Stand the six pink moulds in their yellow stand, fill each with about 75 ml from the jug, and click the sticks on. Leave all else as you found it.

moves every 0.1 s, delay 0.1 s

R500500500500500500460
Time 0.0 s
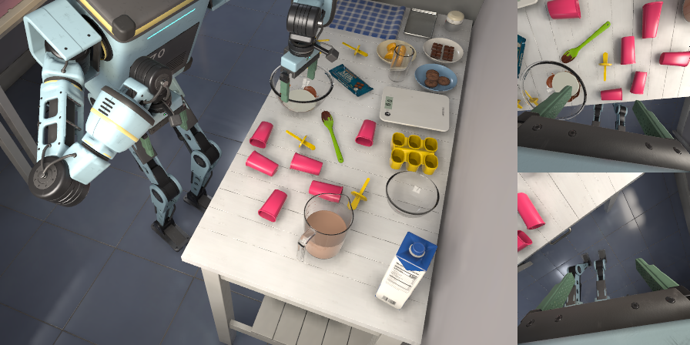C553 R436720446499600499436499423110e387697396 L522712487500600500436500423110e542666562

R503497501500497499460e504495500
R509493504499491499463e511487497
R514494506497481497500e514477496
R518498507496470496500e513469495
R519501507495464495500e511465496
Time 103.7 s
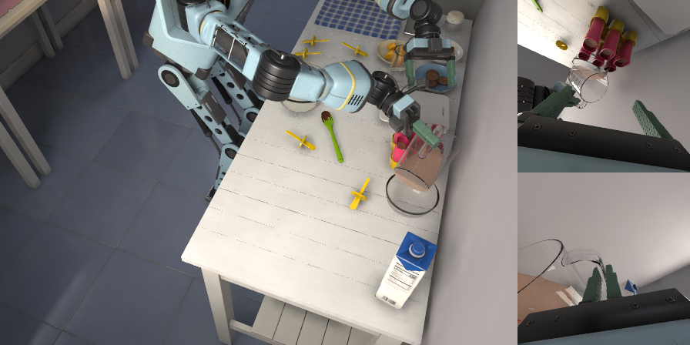C553 R604705430552506415471408475010e506674458 L617714492503553415599511510110e571688602

R501499500
R501499501
R500498501
R500498501499500501500
hold
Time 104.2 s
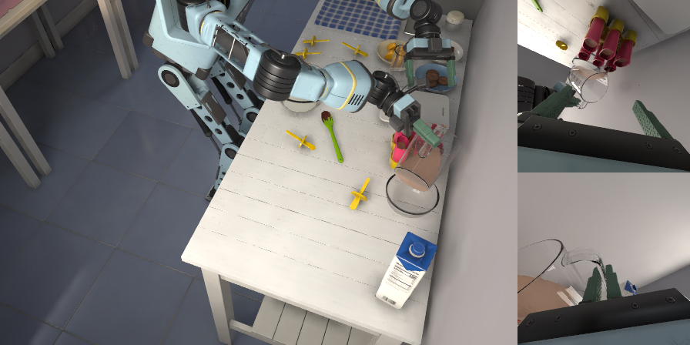C553 R604705430552506414471407476010e507674458 L617714492503553415599511510110e571689602

R501498501
hold
R500498501499500500500
R500499501
R501499501
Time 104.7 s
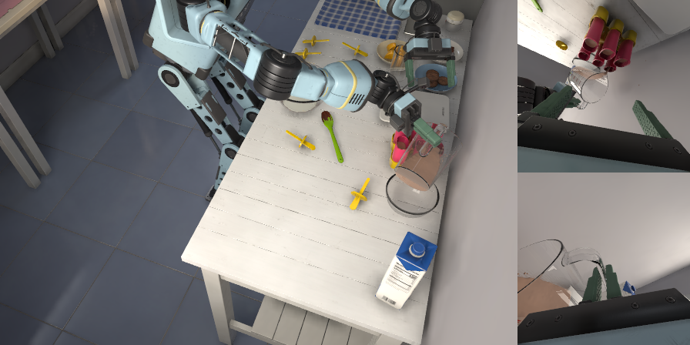C553 R604705430551505414472407478010e507674458 L617714492503553415599511510110e571689602

R501499501500500501500
R500498501
R500498501499500500500
R500498501
hold
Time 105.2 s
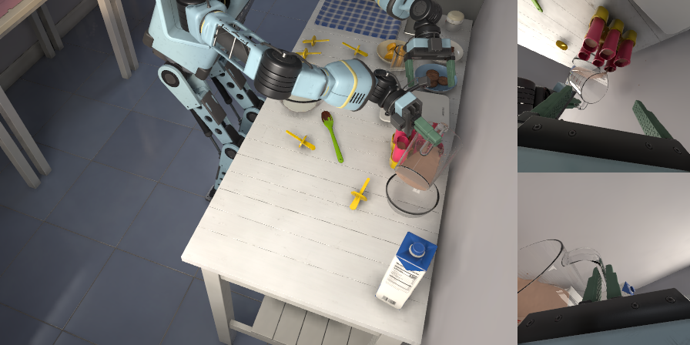C553 R605704430551505414473406478010e507674458 L617714492503553415599511510110e571688602

R500498501499500500500
R500499501499500501500
R501499501
hold
R500498500
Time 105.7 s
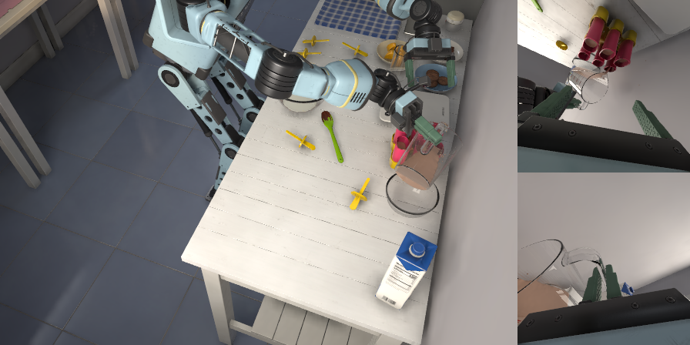C553 R605704431551505414474406479010e508674459 L617714492503553415599511510110e571689602

hold
R498501499501500499500
R497504497503500497500
R495505495505500495500
R495504495506500495500
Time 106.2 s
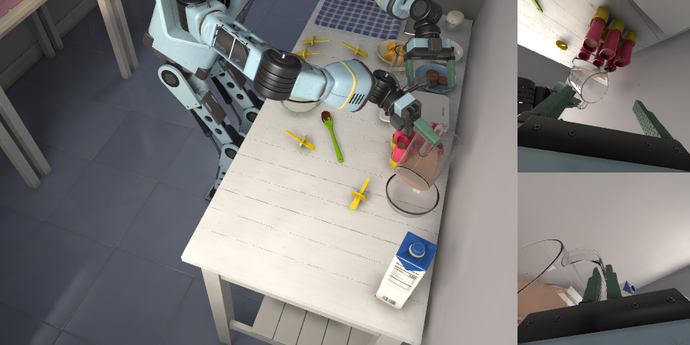C553 R604705430551506414471407476010e507674458 L617714492503553415599511510110e571689602

R495503496505500496500
R497501497503500497500
R499500498502500498500
R499499499
hold
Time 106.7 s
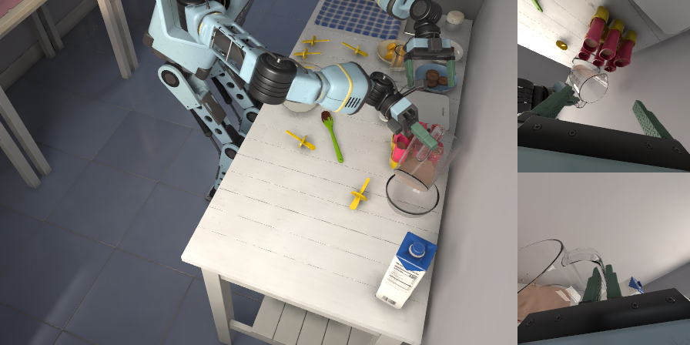C553 R602706428552509415466411470010e504675456 L617714492503553415599511510110e571689602

hold
hold
hold
R501499502498500501500
R503498504496500503500
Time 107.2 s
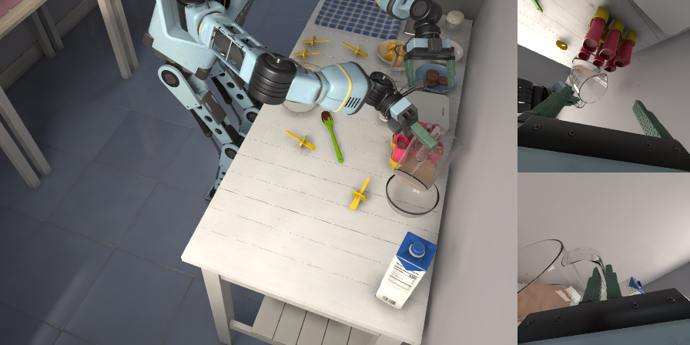C553 R602706428552509415466411470010e504675456 L617714492503553415599511510110e571689602

R504496505495500504500
R505494505494499505500
R504494505495499504500
R503495503497500503500e505495504
R500499500500500500500e503495502
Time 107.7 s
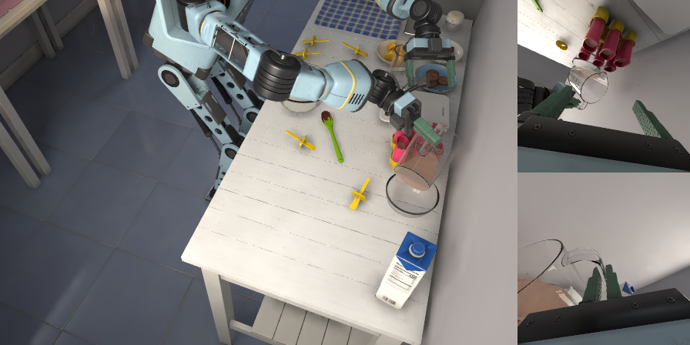C553 R604704431552505415474406479010e507674458 L617714492503553415599511510110e571688602

R497502498502500497500e498500498
R495506495505500496500
R495505494506500495500
R495502495505500495500
R497500498503500497500
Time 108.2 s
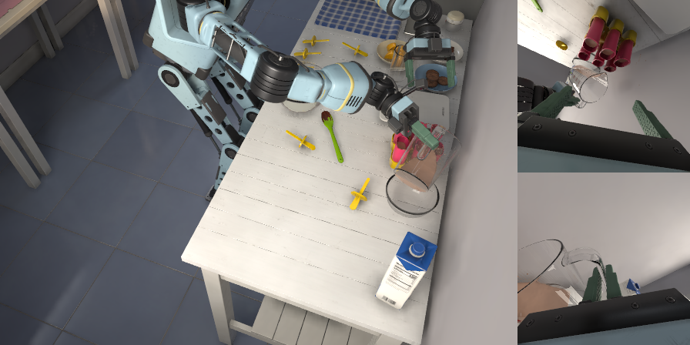C553 R602706428552508415467410471010e504675456 L617714492503553415599511510110e571688602

R499499499
hold
hold
hold
hold
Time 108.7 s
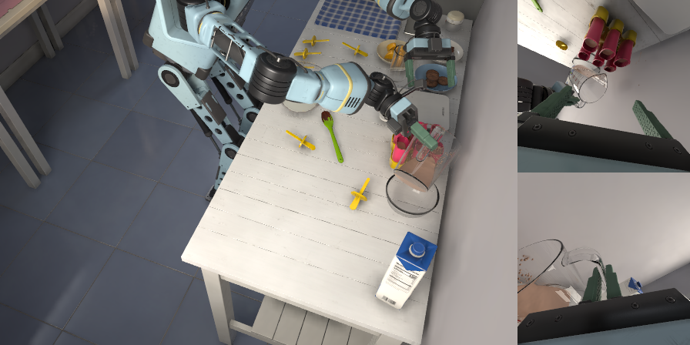C553 R602706428552508415466411470010e504675456 L617714492503553415599511510110e571688602

hold
R499499500500499500500
R499499500500498500500
R499499500500496500500
R499500500500495500500
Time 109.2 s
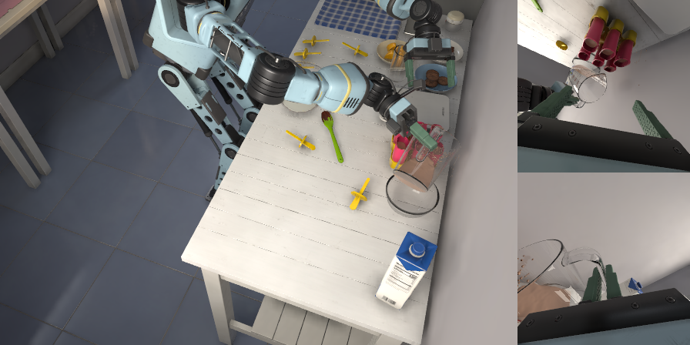C553 R602706428554509416467411470010e503674455 L617714492503553415599511510110e571689602

R498500499500495500500
R497500498500494500500
R496500498500493500500
R495500498500493500500
R496500499499493500500
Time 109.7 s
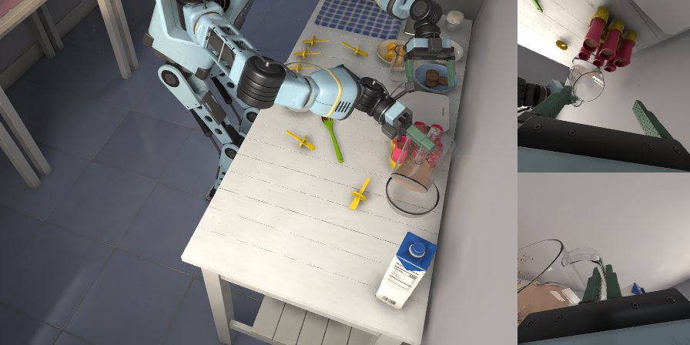C553 R600707427563509423471411466010e497674451 L617714492503553415599511510110e571689602

R497499499499493500500
R497499499500494500500
R497500499500495499500
R498500500500497499500
R499500500500497500500e496496498
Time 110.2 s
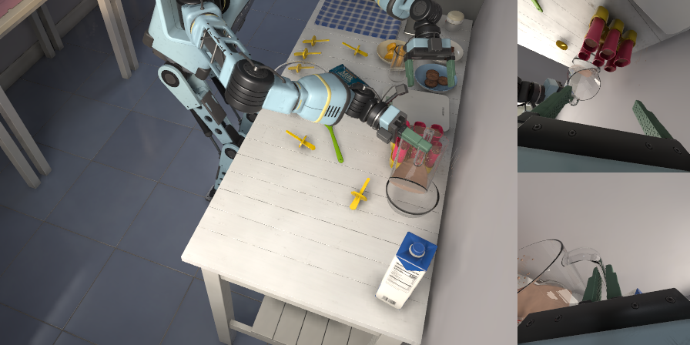C553 R599707426572508431475410463010e491674447 L617714492503553415599511510110e571689602

hold
hold
R501498502498499501500
R502496505496499502500
R503494506494500502500
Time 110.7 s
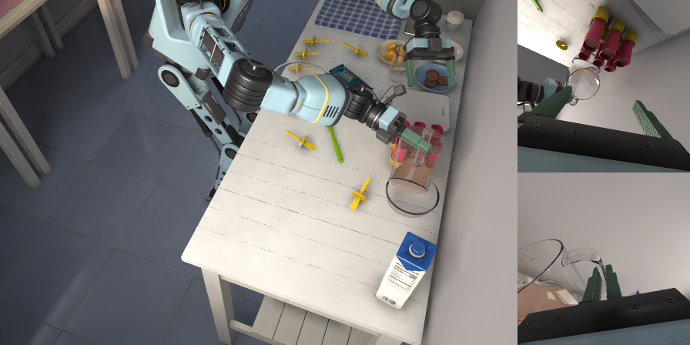C553 R599707427573508433477409465010e490672447 L617714492503553415599511510110e571689602

R503492507494500503500
R503493505494500503500
R502495504496500501500
R500500500500500499500
R498503497503500498500
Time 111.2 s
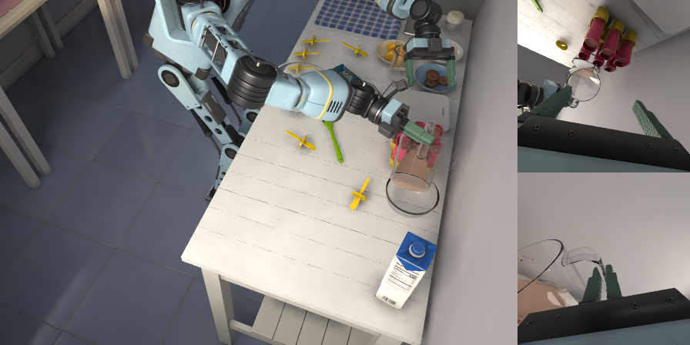C553 R600704430573504432480406473010e492671448 L617714492503553415599511510110e571689602

R496506494506500498500
R496507493507500497500
R497505494506500497500
R498502496504500498500
hold
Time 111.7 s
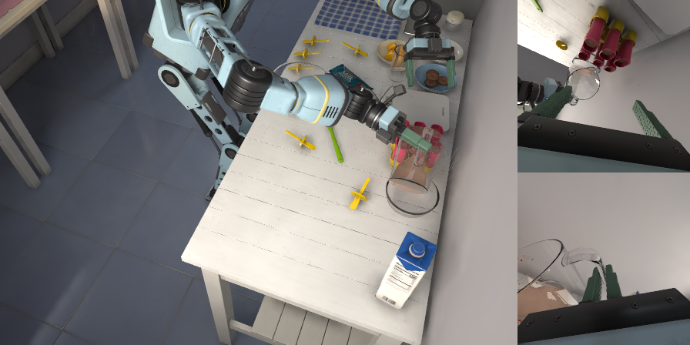C553 R599707426574508433476410464010e490673447 L617714492503553415599511510110e571689602

hold
hold
hold
hold
R498498501500501500500
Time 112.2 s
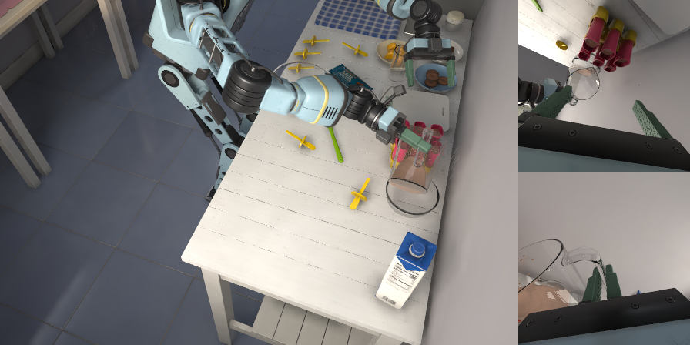C553 R599707426573508433476410463010e489673447 L617714492503553415599511510110e571689602

R496496501500503500500
R492493502500504499500
R488491505500504499500e495493498
R484491506500505500500
R481492506500506500500
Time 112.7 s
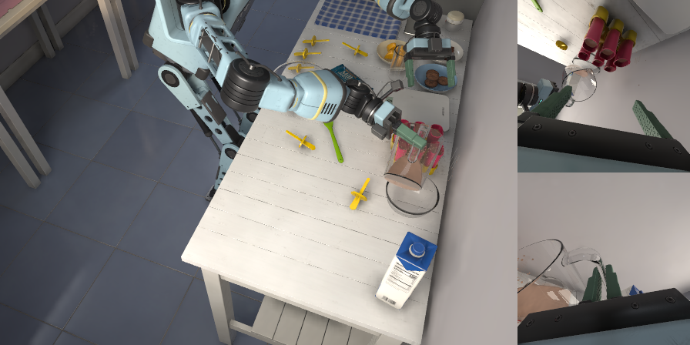C553 R594704428569508429474410464010e488672446 L617714492503553415599511510110e571689602

R480495507500505500500
R482497507500505500500
R484499506499505500500
R486501506499505499500
R488502504500504499500e500499500
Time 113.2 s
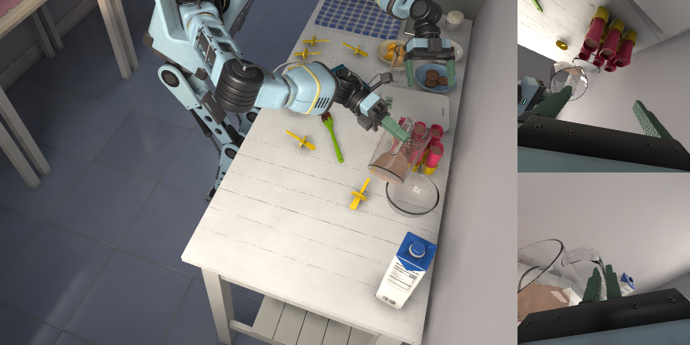C553 R584702431562508422471410468010e485671445 L617714492503553415599511510110e571689602

R491503503500503500500
R495502502500502500500
R498501502500502500500
R501501502498501501500
R503501504497500502500
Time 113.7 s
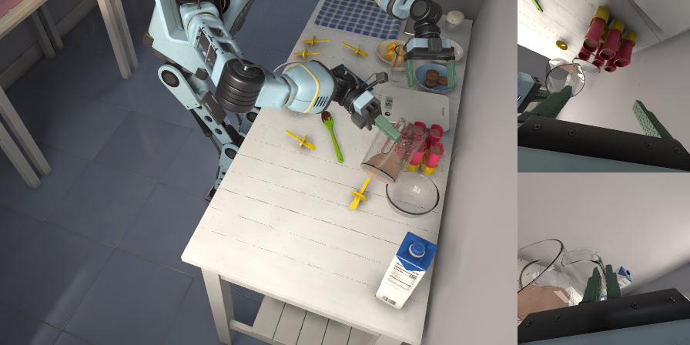C553 R581704433558508419470410470010e485671445 L617714492503553415599511510110e571689602

R504500505495500504500
R504498506494500504500
R504497505495500503500
R502497503496500503500
R500499500499500500500
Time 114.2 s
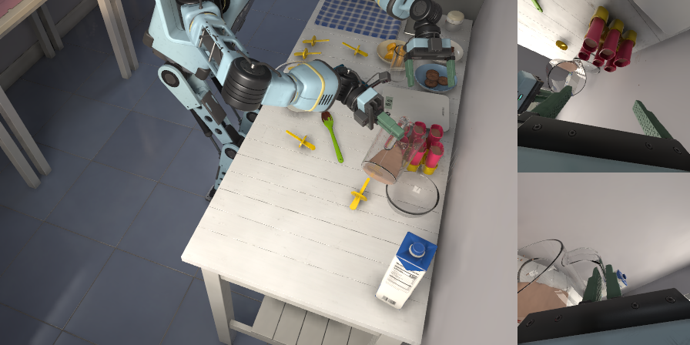C553 R583703435557504418476405479010e489671447 L617714492503553415599511510110e571689602

R498502497503500498500
R496502495506500496500
R495500495506500495500
R495499495505500496500
R497499497504500497500
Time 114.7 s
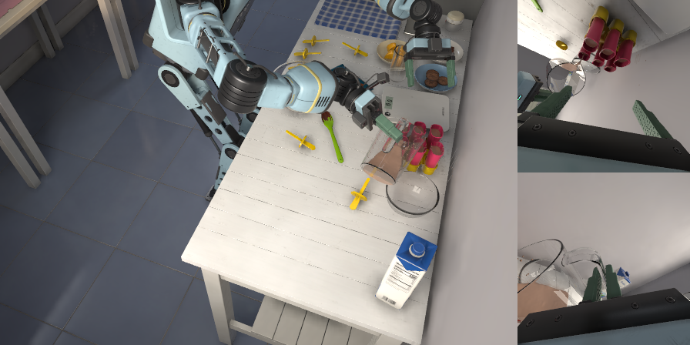C553 R581704433558507419470409470010e486672445 L617714492503553415599511510110e571689602

R498499498
hold
hold
hold
hold
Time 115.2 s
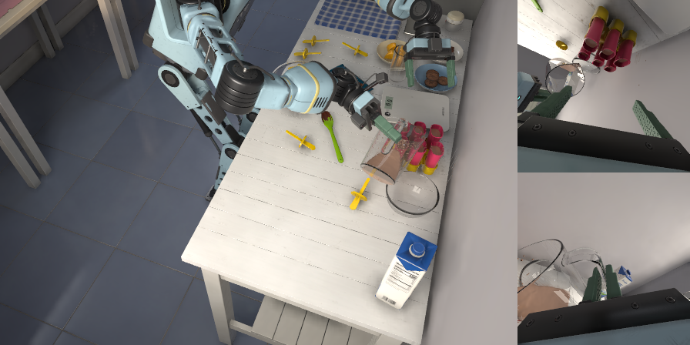C553 R581704433558508419469410469010e485672445 L617714492503553415599511510110e571689602

hold
R496495494501500499500
R490492487503500497500e485494495
R484492480508500494500
R480495475512500491500
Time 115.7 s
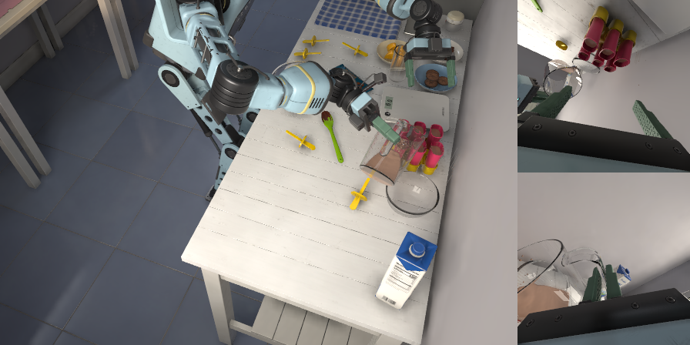C553 R577701427558510419465414464010e479670443 L617714492503552415599510510110e571688602

R478499473515500489500
R478502474517500487500
R479505476517500487500
R480508476517501487500
R480510477518501486500
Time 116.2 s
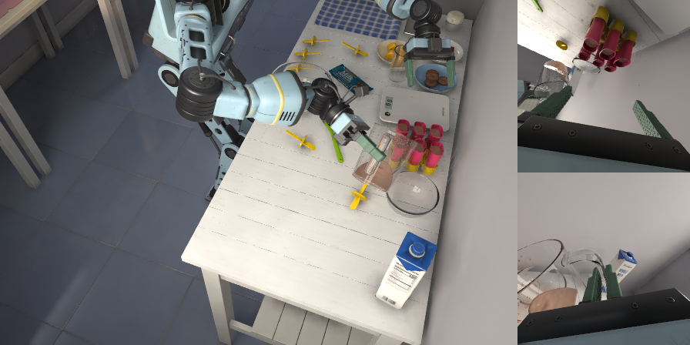C553 R566704413562521424447439440010e459673439 L617714492503553415599511510110e571688602

R481512479518501486500
R481513480518501486500
R481515480518501487500
R480516480518501487500
R479518480517501486500
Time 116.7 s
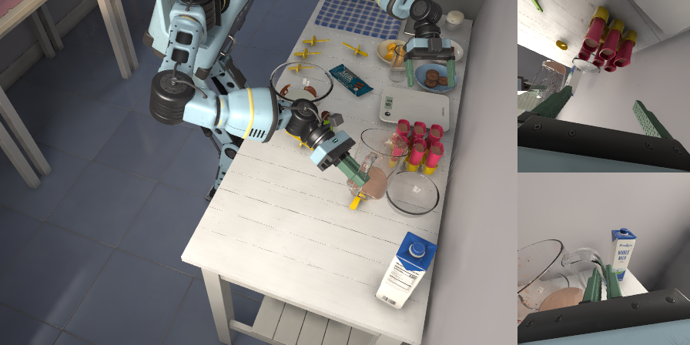C553 R556711403567529431436474428010e447674439 L617714492503553415599511510110e571688602

R476520478517502486500
R473520476516503487500
R467517471511503491500
R462515468505504496500
R460517467502504499500
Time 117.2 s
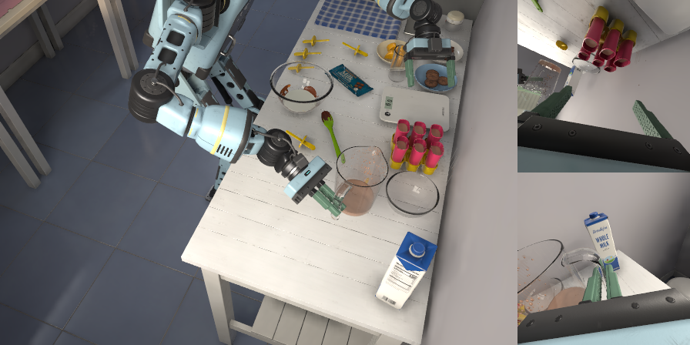C553 R541721389570531436431506428010e435675441 L617714492503553415599511510110e571688602

R462521469501504500500
R469528476499504501500
R477533485498503502500
R486532492
R493528497500500500500
